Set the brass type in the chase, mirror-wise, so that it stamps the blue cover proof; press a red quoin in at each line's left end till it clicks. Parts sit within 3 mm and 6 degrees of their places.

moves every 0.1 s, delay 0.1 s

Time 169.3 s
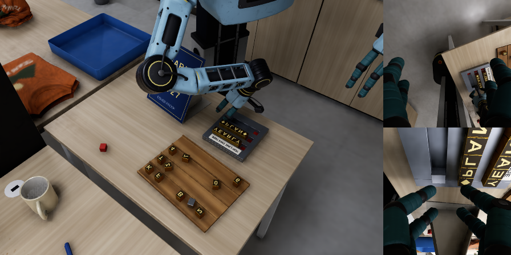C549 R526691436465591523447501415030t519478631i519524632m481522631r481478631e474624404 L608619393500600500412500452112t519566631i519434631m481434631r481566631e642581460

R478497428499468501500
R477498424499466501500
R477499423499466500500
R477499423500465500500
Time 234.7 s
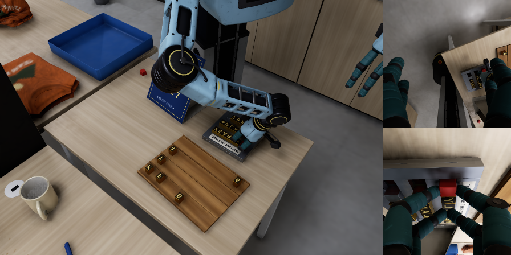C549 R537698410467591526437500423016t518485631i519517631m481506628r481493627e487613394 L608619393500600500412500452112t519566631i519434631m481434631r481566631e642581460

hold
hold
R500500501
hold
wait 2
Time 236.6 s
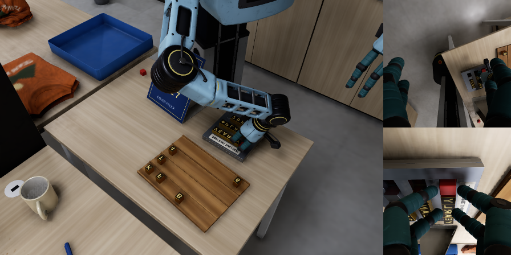C549 R537698410468591526437500422027t518478631i519522630m481517630r481483630e487613394 L608619393500600500412500452112t519566631i519434631m481434631r481566631e642581460

Ri500506501
Ri500503501m500502501
Rt500503499i500496499m500495499r500505499
R499500500t500508498i500488497m500488497r500512496
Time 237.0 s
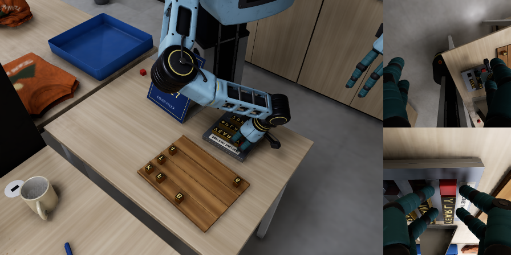C549 R537698410468591526437500422032t518476631i519524630m481521631r481479631e487613394 L608619393500600500412500452112t519566631i519434631m481434631r481566631e642581460

R500497501t500513496i500482494m500482493r500519493
R500494501t500511497i500484495m500486494r500514494
R500491501t500496502i500506503m500510503r500490503
R500491500t500494503i500507503
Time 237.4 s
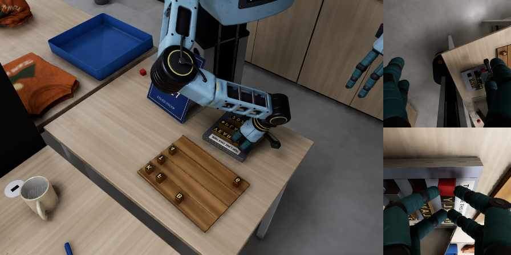C549 R537697410468591527437500422018t518482629i519517629m481508626r481492626e486613394 L608619393500600500412500452112t519566631i519434631m481434631r481566631e642581460

R500493500t500494503i500508503
Rt500497501i500504501
Rt501500500i500501500
Rt500507499i500494500m500495500r500504500
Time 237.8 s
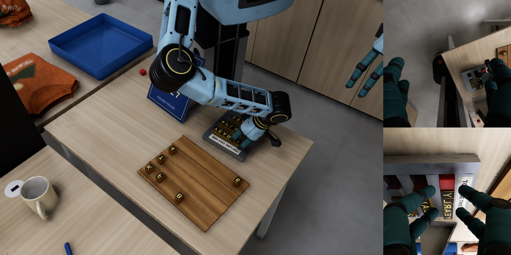C549 R537695410468591527437500422030t518477632i519523631m481521631r481479631e486612394 L608619393500600500412500452112t519566631i519434631m481434631r481566631e642581460

Rm500495500
Rm500495500r500505500
Rt500505500i500494500m500495500r500505500
Rt500505500i500494500m500495500r500505500
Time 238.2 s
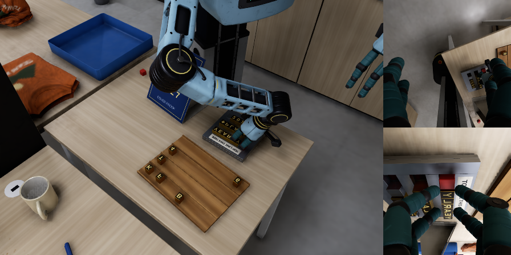C549 R537695410468591527437500422017t518484631i519517631m481516631r481484631e486612394 L608619393500600500412500452112t519566631i519434631m481434631r481566631e642581460

Rt500505500i500494500m500495500r500505500
Rt500505500i500494500m500495500r500505500
Rt500505500i500494500m500495500r500505500
Rt500505500i500494500m500495500r500505500
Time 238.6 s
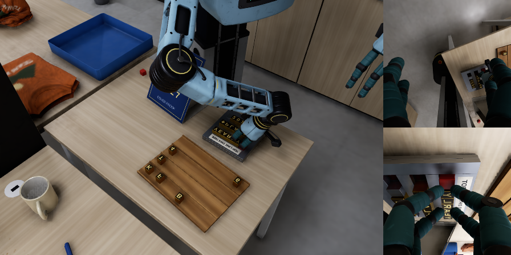C549 R537695410467591527437500422004t518490631i519510632m481510631r481489631e486612394 L608619393500600500412500452112t519566631i519434631m481434631r481566631e642581460

Rt500501500i500496500m500495500r500505500
Ri500499499m500495500r500505500
Rt500505498i500492496m500496498r500504498
Rt500511495i500484492m500488493r500512494
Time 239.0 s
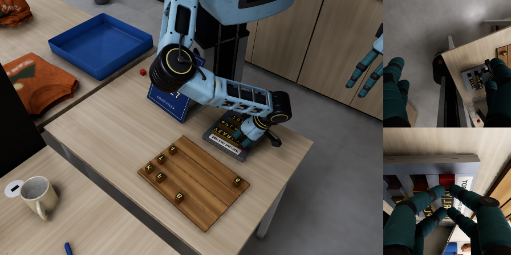C549 R537695410468591527437500422004t518490632i519510632m481507632r481493631e486612394 L608619393500600500412500452112t519566631i519434631m481434631r481566631e642581460

Rt500516492i500476487m500481488r500519488
Rt500517492i500474486m500480488r500520488
hold
hold
hold
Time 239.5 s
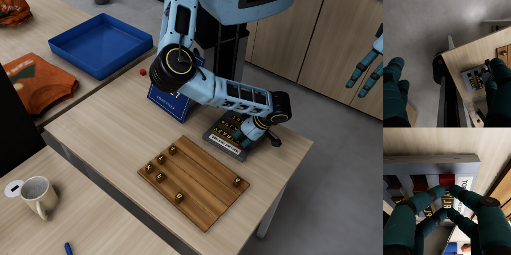C549 R537695410468591527437500422004t518490631i519510632m481505630r481495630e486612394 L608619393500600500412500452112t519566631i519434631m481434631r481566631e642581460

R500501501
R500502501
R500504501
R500505501
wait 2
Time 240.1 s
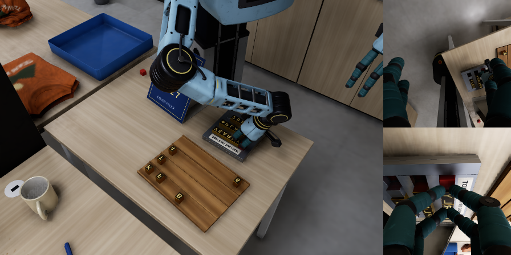C549 R537696410468591526437500422004t518490631i519510632m481505630r481495630e486612394 L608619393500600500412500452112t519566631i519434631m481434631r481566631e642581460

R499503501
R500500500
hold
hold
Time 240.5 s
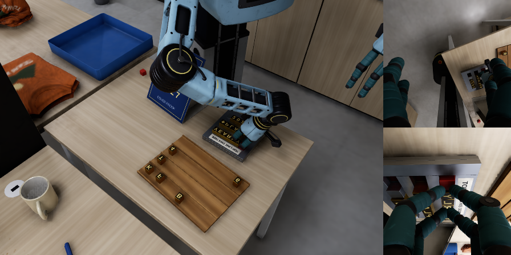C549 R537696410468591527437500422004t518490631i519510632m481505630r481495630e486612394 L608619393500600500412500452112t519566631i519434631m481434631r481566631e642581460

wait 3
R499496501
R499493501
hold
hold
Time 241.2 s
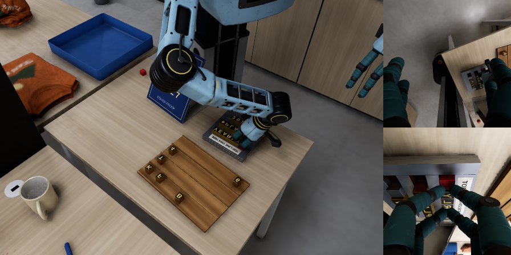C549 R537695410468591527437500422004t518490632i519510632m481505630r481495630e486611394 L608619393500600500412500452112t519566631i519434631m481434631r481566631e642581460

R500498501
hold
R500499501
hold
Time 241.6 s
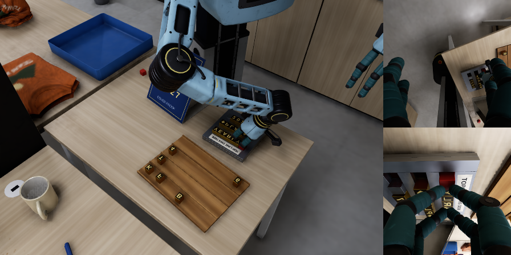C549 R537694410468591527437500422004t518490632i519510632m481505630r481495630e486611394 L608619393500600500412500452112t519566631i519434631m481434631r481566631e642581460

R500501501
R500503501
R500505501
R500506501
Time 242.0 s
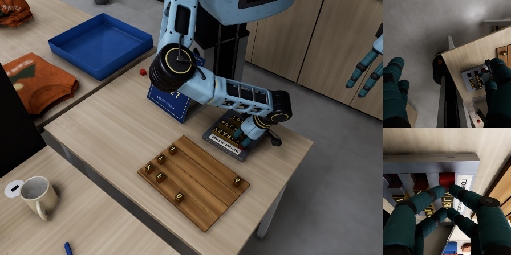C549 R537695410467591527437500422004t518490632i519510632m481505630r481495630e486612394 L608619393500600500412500452112t519566631i519434631m481434631r481566631e642581460

R500507501
R500506501
R499505501
R499504501
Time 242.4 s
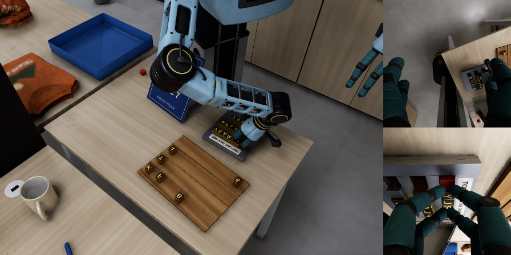C549 R537696410468591526437500422004t518490631i519510632m481505630r481495630e486612394 L608619393500600500412500452112t519566631i519434631m481434631r481566631e642581460

R500500501
hold
hold
hold
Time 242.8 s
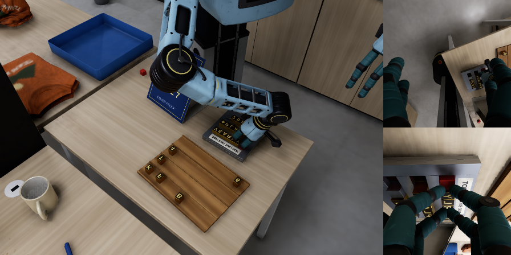C549 R537696410468591526437500422004t518490631i519510632m481505630r481495630e486612394 L608619393500600500412500452112t519566631i519434631m481434631r481566631e642581460

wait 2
R499497501
R499494501
R499493501
hold
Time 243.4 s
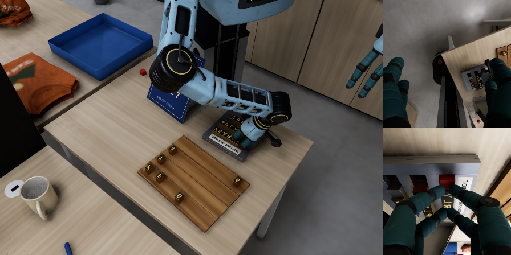C549 R537695410468591527437500422004t518490631i519510632m481505630r481495630e486612394 L608619393500600500412500452112t519566631i519434631m481434631r481566631e642581460

hold
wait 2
R500500501t500515493i500477488m500483491r500516491
R500501501t500507496i500488493m500494496r500506496
Rt500497499i500501498m500506500r500494500
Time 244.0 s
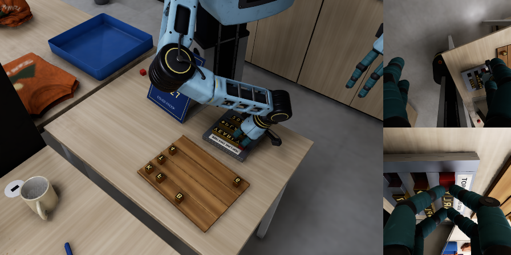C549 R537694410467591527437500422004t518490631i519510632m481505630r481494630e486611394 L608619393500600500412500452112t519566631i519434631m481434631r481566631e642581460

R500500501t500494500i500506499m500511501r500490501
R500498501t501493500i500507499
R500496501i500506500
R500495501t500498500i500503500
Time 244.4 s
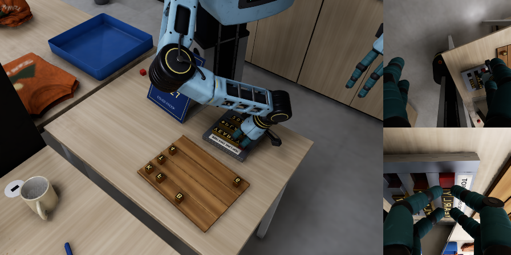C549 R537694410467591527437500422014t519484631i519515631m481514631r481486631e486611394 L608619393500600500412500452112t519566631i519434631m481434631r481566631e642581460

R500495501
R500496501
hold
hold
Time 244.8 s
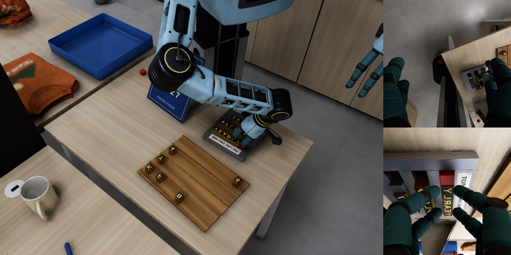C549 R537693410468591527437500422017t518483631i519516631m481516631r481485631e485611394 L608619393500600500412500452112t519566631i519434631m481434631r481566631e642581460

Rt500505500i500496500m500495500r500505500
hold
Rt500505500m500495500
Rt500505500i500496500m500495500r500505500
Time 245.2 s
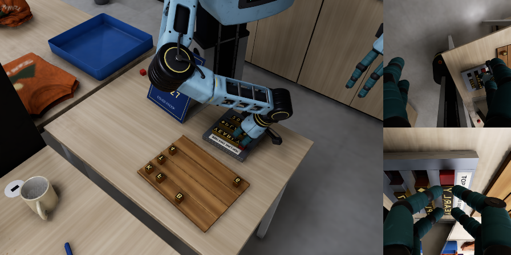C549 R537693410468591527437500422009t518488631i519513631m481512631r481489631e485611394 L608619393500600500412500452112t519566631i519434631m481434631r481566631e642581460

Rt500505500i500496500m500495500r500505500
Rt500505500i500496500m500495500
Rt500505500i500496500m500495500r500505500
Ri500496500m500496500
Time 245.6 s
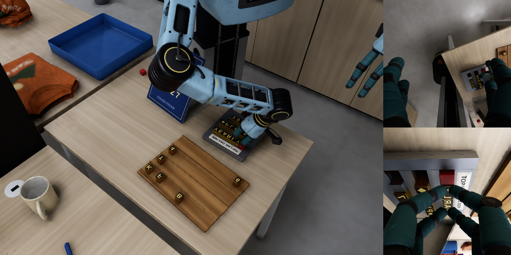C549 R537693410468591527437500422000t518494631i519509631m481507631r481493631e485611394 L608619393500600500412500452112t519566631i519434631m481434631r481566631e642581460

Ri500496500
Ri500497500m500498499r500502499
Rt500504498i500495498m500493497r500507497
Rt500505498
Rm500493497
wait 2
R500501501
R500503501t500503498m500494497
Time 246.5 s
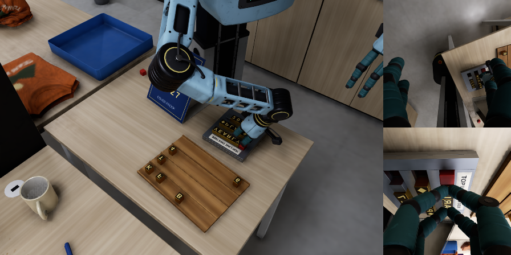C549 R537693410468591527437500422000t518496631i519508631m481506632r481494631e485611394 L608619393500600500412500452112t519566631i519434631m481434631r481566631e642581460

R500505501r500506497
R500506501
R500507501t500503499i500496498
R500507501r500505498
